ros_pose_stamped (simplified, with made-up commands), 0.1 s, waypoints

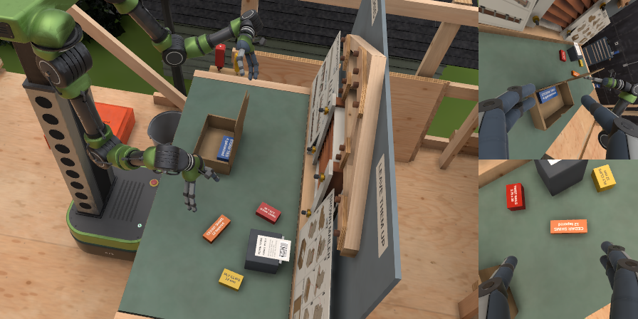R 531 -344 156, 37 -16 -92, -41 -91 -1, 126, tips 0 -73 146, 12 72 147, -12 72 147. L 599 142 280, 24 -80 -56, -43 -60 68, 69, tips 0 44 146, 12 -43 146, -12 -42 146. Base. Camera 703 -1162 1472, -5 60 -80, 98 16 6
right_pose: {position: {x: 0.5314, y: -0.3436, z: 0.1563}, orientation: {x: 0.957, y: -0.207, z: 0.201, w: 0.041}}
right_gripper: {position: 0.1261}
right_thumb: {thumb_x: 0.0000, thumb_y: -0.0729, thumb_z: 0.1456}
right_index: {index_x: 0.0115, index_y: 0.0723, index_z: 0.1467}
right_middle: {middle_x: -0.0115, middle_y: 0.0722, middle_z: 0.1467}
left_pose: {position: {x: 0.5986, y: 0.1419, z: 0.2801}, orientation: {x: 0.870, y: -0.144, z: 0.207, w: 0.424}}
left_gripper: {position: 0.0694}
left_thumb: {thumb_x: 0.0000, thumb_y: 0.0440, thumb_z: 0.1455}
left_index: {index_x: 0.0115, index_y: -0.0427, index_z: 0.1463}
left_middle: {middle_x: -0.0115, middle_y: -0.0424, middle_z: 0.1465}
base: {forward: 0.0000, left: 0.0000, turn_left: 0.000}

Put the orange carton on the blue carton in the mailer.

right_pose: {position: {x: 0.5867, y: -0.4046, z: 0.0990}, orientation: {x: 0.948, y: -0.240, z: 0.201, w: 0.051}}
right_thumb: {thumb_x: 0.0000, thumb_y: -0.0739, thumb_z: 0.1456}
right_index: {index_x: 0.0115, index_y: 0.0719, index_z: 0.1468}
right_middle: {middle_x: -0.0115, middle_y: 0.0721, middle_z: 0.1466}
left_pose: {position: {x: 0.5984, y: 0.1417, z: 0.2802}, orientation: {x: 0.872, y: -0.143, z: 0.205, w: 0.421}}
left_gripper: {position: 0.0695}
left_thumb: {thumb_x: 0.0000, thumb_y: 0.0442, thumb_z: 0.1455}
left_index: {index_x: 0.0115, index_y: -0.0436, index_z: 0.1464}
left_middle: {middle_x: -0.0115, middle_y: -0.0421, middle_z: 0.1466}
base: {forward: 0.0000, left: -0.0002, turn_left: -0.001}
